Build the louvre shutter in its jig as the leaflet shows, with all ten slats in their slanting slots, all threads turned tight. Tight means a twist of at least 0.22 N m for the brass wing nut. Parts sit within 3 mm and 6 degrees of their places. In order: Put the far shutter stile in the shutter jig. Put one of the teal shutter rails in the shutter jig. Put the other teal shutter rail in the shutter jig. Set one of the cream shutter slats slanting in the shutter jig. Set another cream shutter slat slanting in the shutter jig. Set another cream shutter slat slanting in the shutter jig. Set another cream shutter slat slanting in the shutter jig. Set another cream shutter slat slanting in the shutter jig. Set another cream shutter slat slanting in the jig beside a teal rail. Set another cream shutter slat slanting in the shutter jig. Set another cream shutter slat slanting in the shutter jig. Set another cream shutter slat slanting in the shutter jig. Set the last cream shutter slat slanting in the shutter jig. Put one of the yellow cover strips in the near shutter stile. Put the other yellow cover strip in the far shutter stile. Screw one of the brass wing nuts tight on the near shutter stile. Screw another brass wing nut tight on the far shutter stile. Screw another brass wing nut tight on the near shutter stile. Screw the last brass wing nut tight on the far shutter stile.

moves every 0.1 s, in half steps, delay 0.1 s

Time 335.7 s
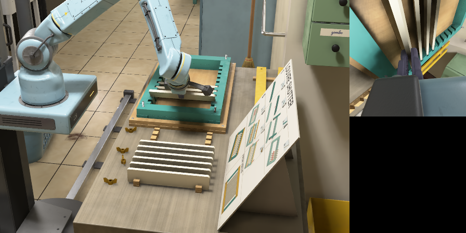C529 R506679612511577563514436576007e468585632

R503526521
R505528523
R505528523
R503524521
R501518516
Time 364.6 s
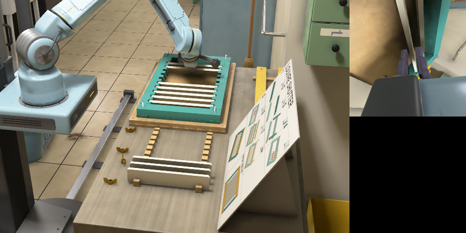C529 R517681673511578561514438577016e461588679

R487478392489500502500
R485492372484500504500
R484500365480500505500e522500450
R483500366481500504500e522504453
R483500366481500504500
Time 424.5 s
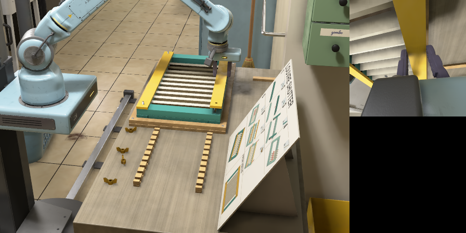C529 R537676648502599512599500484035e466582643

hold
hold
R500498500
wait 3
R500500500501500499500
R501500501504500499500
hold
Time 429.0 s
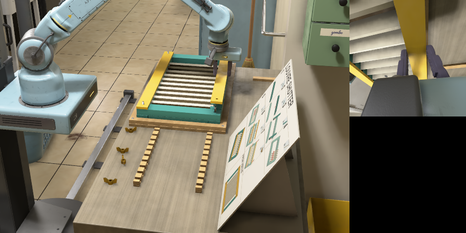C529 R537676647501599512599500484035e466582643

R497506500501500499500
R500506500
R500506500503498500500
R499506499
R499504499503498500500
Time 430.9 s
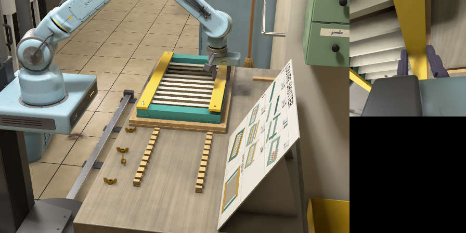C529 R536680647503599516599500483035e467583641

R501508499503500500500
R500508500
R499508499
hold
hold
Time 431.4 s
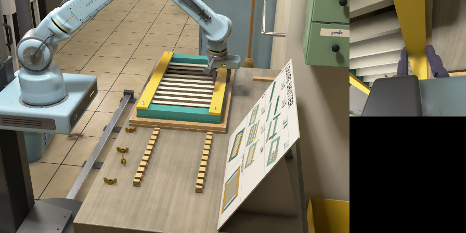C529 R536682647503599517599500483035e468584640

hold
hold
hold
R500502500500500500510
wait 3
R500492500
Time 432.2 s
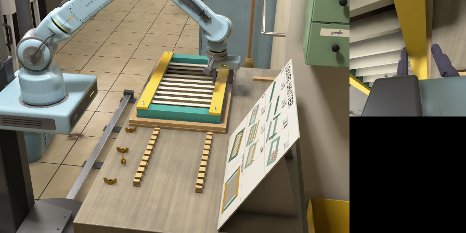C529 R536682647503599517599500483045e468584640

R497474500
R490464495500504500500
R477476484499510501500
R459494464498520504479
R438498445497532506500
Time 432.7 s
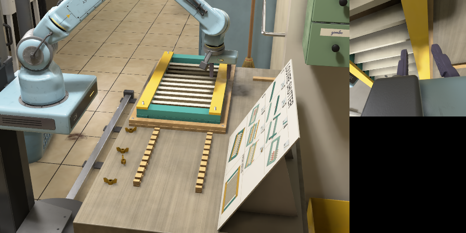C529 R533677645503599516597501478045e465580640

R423496432495540507500
R414496424494544508500
R408498419494546508500e454460491
R406496416494546508500e454464491
R410496420494546505500e457468488
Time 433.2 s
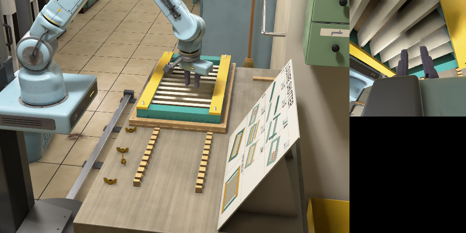C529 R507676622501599510578505438024e451568635

R411496419494548505500
R408496419494548505500
R407498417493546504500
R408498416493546504500
R410498417493548504500
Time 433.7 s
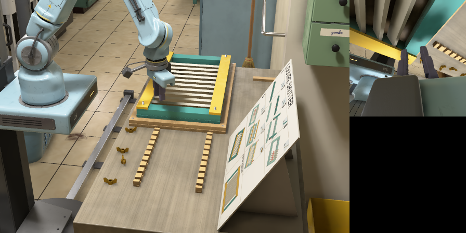C529 R482675600501600504543503410024e439561630

R415510423493544504500
R436538442494532503500
R459560462497522503500
R481560482499510501500
R493544495
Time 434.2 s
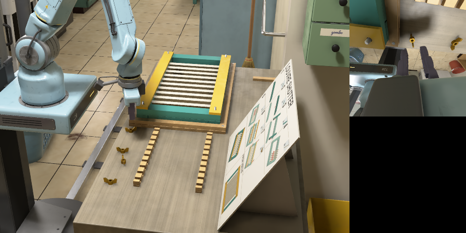C529 R466685587500600500516500401024e442564621

R500520500
hold
R501500501
hold
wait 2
R500514500
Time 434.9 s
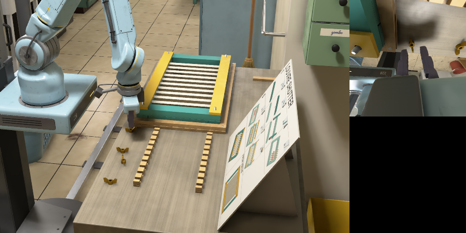C529 R466688587500600500517500401024e443565620

R500526500
R499528499
R499522499
R500516497
R502510496
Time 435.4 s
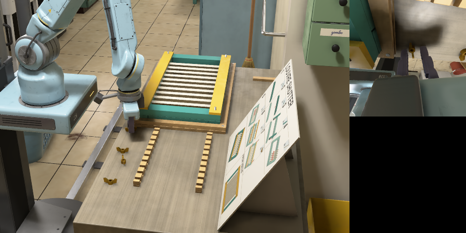C529 R466694587500600500517500401024e447569615

hold
hold
R500500500500500500476
hold
hold
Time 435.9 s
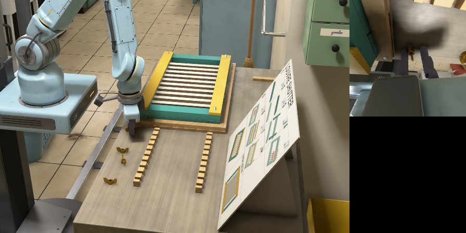C529 R466695586500600500517500401018e447569615

hold
hold
hold
hold
hold
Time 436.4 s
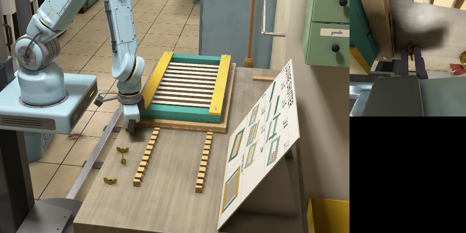C529 R466695586500600500517500401012e447569615

R500480500
R501460501e483478535
R505444512500496500500
R513438526499492501500
R522432545499486501500
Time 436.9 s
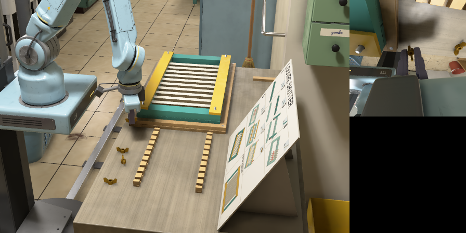C529 R468683589500600499519499402012e442563624

R530432562500480500500
R532442563500480500500
R528460556500482500500
R517494533501488501500
R507522513
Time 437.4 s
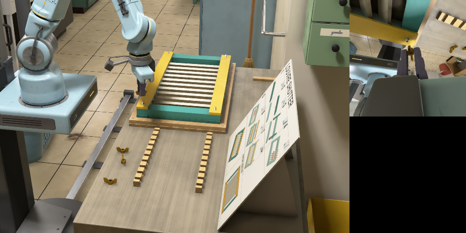C529 R475671603500600499535499406012e434557636

R501522501
hold
hold
hold
hold
hold
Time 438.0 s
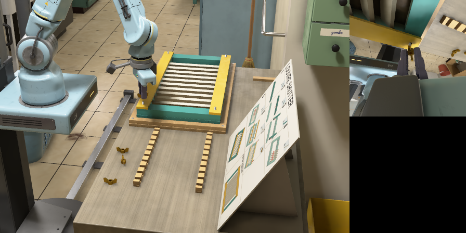C529 R475674603499600499535499406012e436558635

hold
R501508501500500497500
R501516501
R501516501
R500512500
R500510500
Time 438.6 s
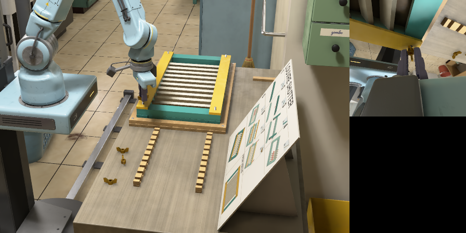C529 R476677603501600499535499406012e438559634

R500510500500506500500
R501508501500532500500
R503506500501564501500
R506504500501592501500e524514535
R506504500500608500500
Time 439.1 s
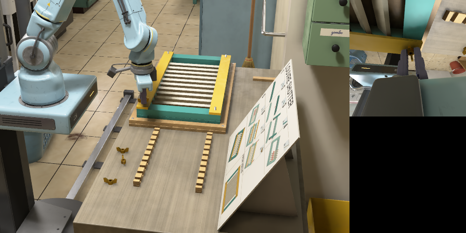C529 R476679603500600499502499400012e441561638

R506504497500614500500
R506504497500610500500
R503500497500566500500
R501496499501524499500
R500496500
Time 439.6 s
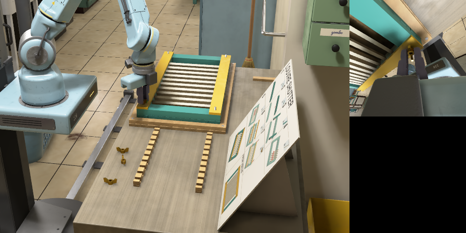C529 R477679603500600499427499431012e445564645

hold
hold
R500500500
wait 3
R500500500500500500527
hold
hold
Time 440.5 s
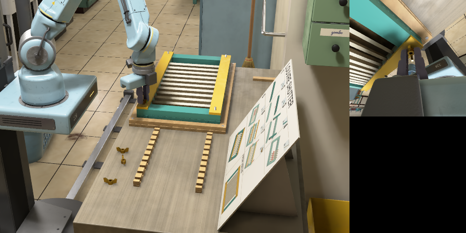C529 R477679603500600499427499432020e445564645

hold
hold
hold
R503500500
R508502500
R514504492500496500500
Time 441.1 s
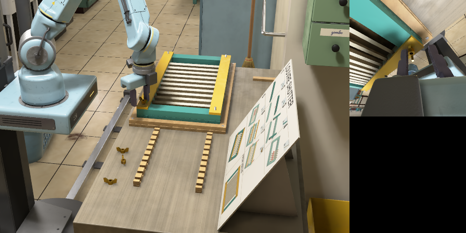C529 R478679603500600499427499432040e446564645

R510502472500488500500
R496500460500480500500
R477500467500476500500
R460500483499476501500
R453500508500476500500
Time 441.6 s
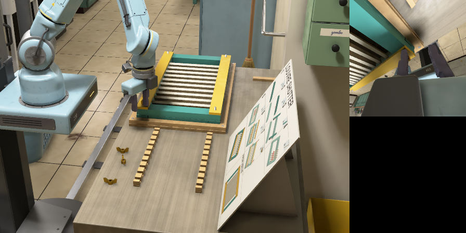C529 R474679596500600499440499420040e445564638

R462500532500476500500
R483500546500476500500
R511500547500476500500
R537502531501476501500
R551500510500476500500
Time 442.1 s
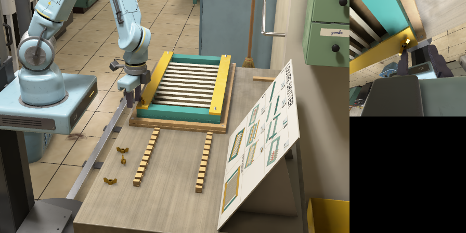C529 R473679605500600499460499408040e441561641

R550500484500476500500
R537500463500476500500
R512500454500476500500
R483500458500478500500
R461500473499478499500
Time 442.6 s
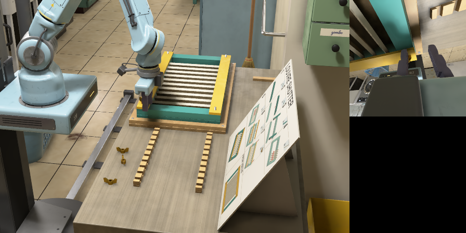C529 R479679597500600499482499402040e445564635

R451500494499476499500
R454500521500476500500
R470500538500476500500
R501500545499476501500
R525500542500476503500
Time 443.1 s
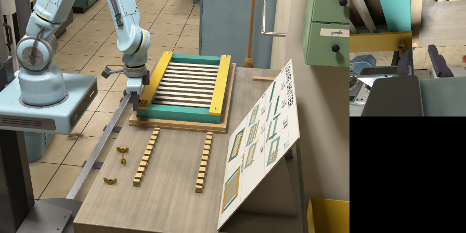C529 R471679602500600499505499400040e438560634

R546502523501476501500e522512518
R552502501500476500500e527516505
R545500478500476500500
R521500458500478500500
R493498452500478497500
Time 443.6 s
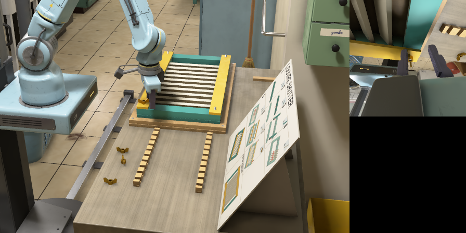C529 R481680601499600499527499404040e444563633

R470498462500476497500
R453500481500476500500
R453500505499476501500
R465500530500476500500
R487500545500476500500
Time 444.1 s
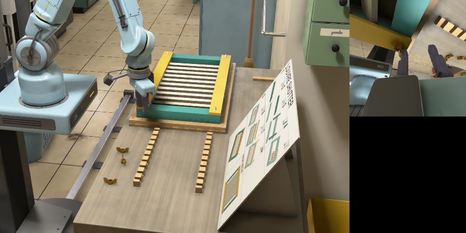C529 R472679599500600499549499413040e437560629

R514502547500476500500
R538502538500476500500
R550500516501478501500
R548500491501476501500
R530500464500476500500
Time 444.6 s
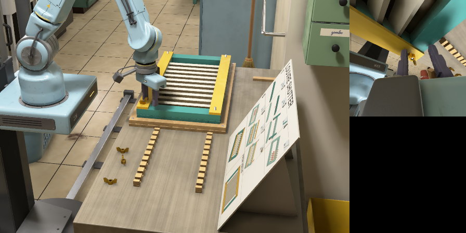C529 R481680605499600499567500426040e441562631

R508500452499476499500
R481500455500478500500
R460498469500478500500
R452500492500476500500
R458500520500476500500
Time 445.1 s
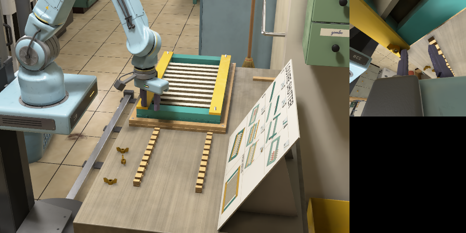C529 R475680596500600499582500443040e437561624

R479500542500476500500
R499500550500476500500
R524502543500476500500
R533502530500480500500e519506518
R521500514e514506512
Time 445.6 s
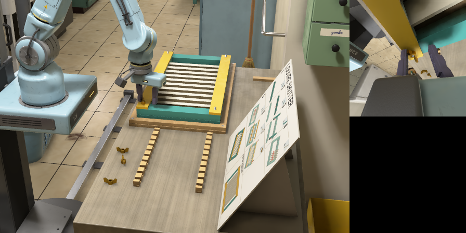C529 R476680606500600499593499462040e437560628

R507500505500498500500
hold
hold
R492500494500500500483
R482500487500500500478
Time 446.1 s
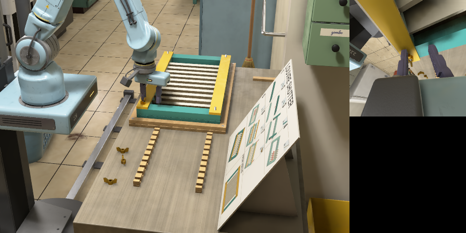C529 R477680606500600499593500463038e437560628

R484500482
R492498480500500500472
R498500486
R500500494
hold
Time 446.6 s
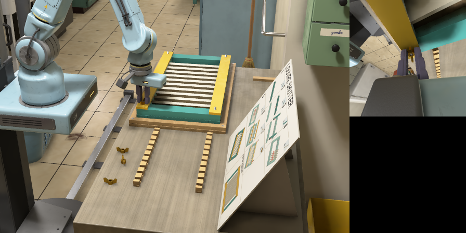C529 R474680603500600499593500464013e436559626

R500500497500508500500
R500500497500540500500
R501500499500576500500
R503500500500600500500
R503500500500614500500
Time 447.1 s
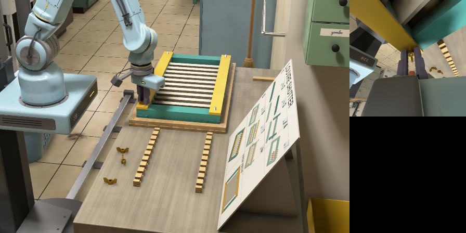C529 R475680604500600499565499424012e438560630

R501500499500616500500e520508542
R500500500500614500500
R500500500500604500500
R499500501501586501500
R499500501501560501500
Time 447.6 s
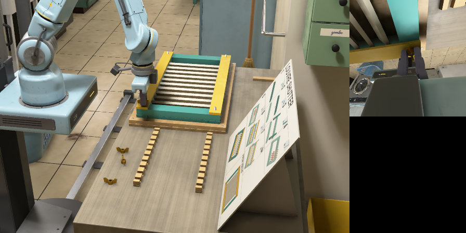C529 R476680603500600499474499404012e442562639

R500500503501538501500
R500500503501530501500
R500500503500528500500
R500500503500528500500
R500500503501532501500
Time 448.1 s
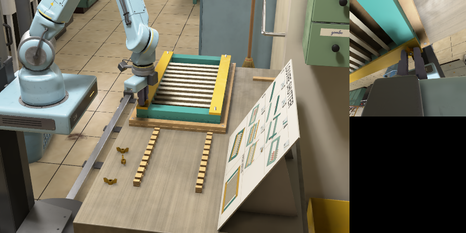C529 R477680603500600499446499416012e444563642

R501500501501550501500
R501500501501566499500e517512530
R501500501501556499500
R500500503500540500500
R500500503501532501500
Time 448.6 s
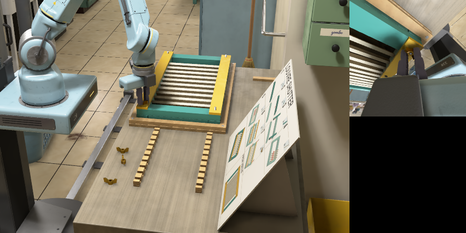C529 R477680602500600498415499447012e447566647

R500500500500496500500
hold
hold
hold
hold
R500500500500500500510
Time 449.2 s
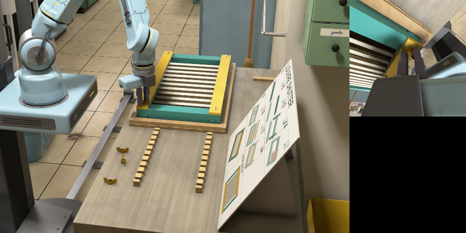C529 R477680602500600498416499445012e447565647

hold
hold
hold
R499498501
R501478501
R503458500500498500500
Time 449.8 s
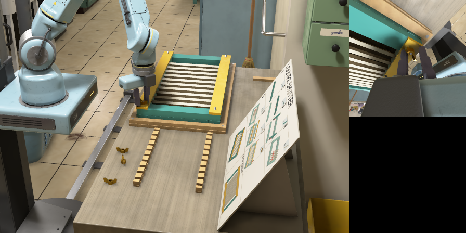C529 R477679602500600498416499445022e446565648

R495468483500488500503
R487494460500476500500
R480514431501464501500
R472524411501454501500
R470528400500446500500
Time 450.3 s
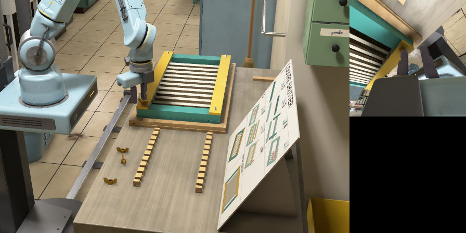C529 R474676592500600499430499428025e445564635

R469528398500444500500
R469528398500444500500
R467528397500444500500
R469530411499452499500e500526421
R482532443499470499500e505524446
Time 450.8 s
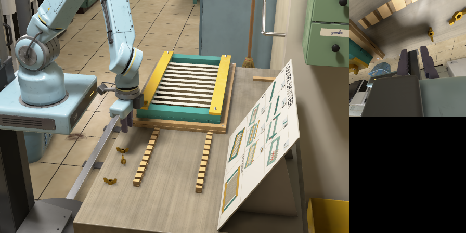C529 R465684564500600500476500403025e445569610

R493528471500484500500e506518465
Re502508485
hold
hold
R500500500
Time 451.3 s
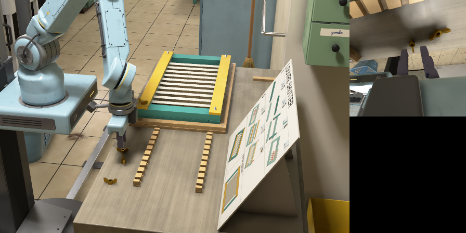C529 R463688558500600500486500401025e446572605

hold
hold
R501512499
R500524497499500501500
R500528497
R499524499
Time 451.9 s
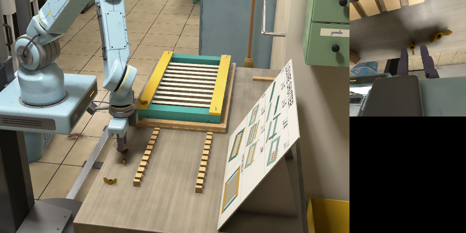C529 R463692558499600500486500401025e448574603

R500514497
R499508496
hold
hold
R500500500499500499475
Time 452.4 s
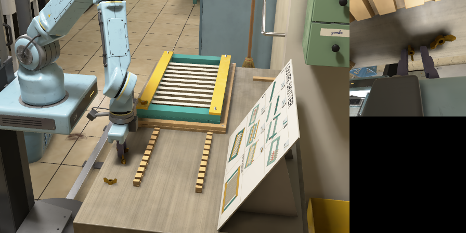C529 R463695557499600500486500401025e449576601

hold
hold
hold
hold
hold
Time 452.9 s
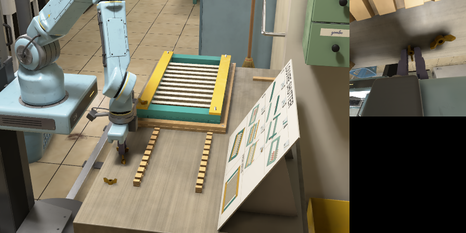C529 R463695557500600499486499401013e448575601

hold
hold
R500474500
R504452502500498500500
R519460512500494500500
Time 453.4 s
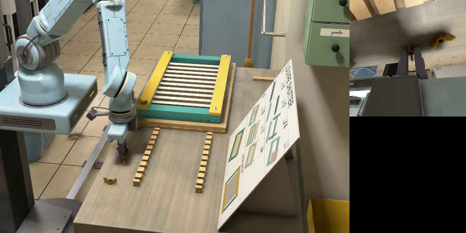C529 R463691557500600499486499401012e446573604

R540480523501490501500
R569484537501486501500
R590478550500480500500
R602476558500478500500
R608476561500476500500
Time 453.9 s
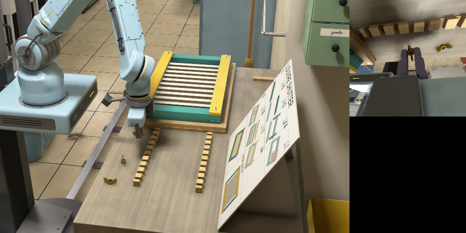C529 R480684566499600499500499400012e452572615

R611474561500474500500e535514549
R612474562501476499500
R609474562501476499500
R607476559500476500500
R608476561500476500500
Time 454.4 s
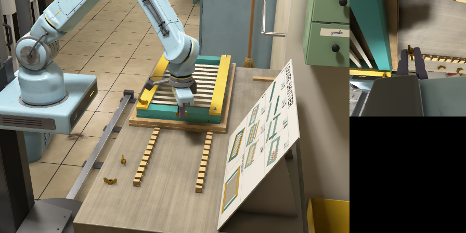C529 R510677583500600500523500403012e461578626

R597480555500478500500
R571490538500484497500
R543502523500490497500
R521506511
hold
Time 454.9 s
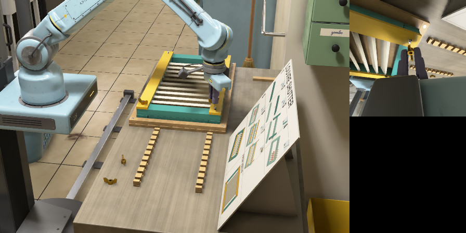C529 R530674593500600499537499407012e467584629

hold
hold
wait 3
R499508499501500501500
R499514499504500502500
R501516499
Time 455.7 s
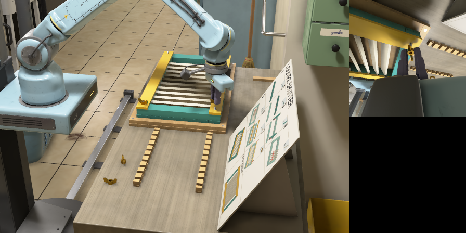C529 R530676594500600500538500407012e468585628

R500512500
R500510500
R500508500500506500500
R503508500497534500500e509510522
R503506500497566500500e514514536
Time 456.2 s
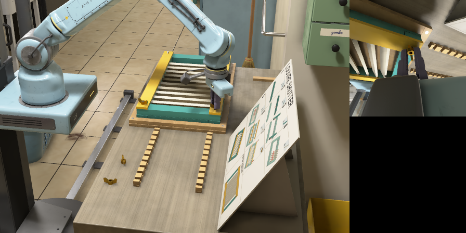C529 R530679593500600501533501406012e469587630

R506504500497592500500
R507504499499606501500
R506504497499612501500
R506502497500608500500
R503500497500568500500
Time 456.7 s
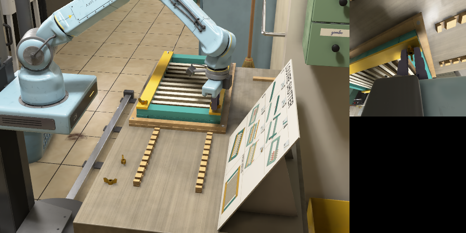C529 R532679593500600499444499417012e474592639

R501496499500524500500
R501496499500504500500
hold
hold
R500500500
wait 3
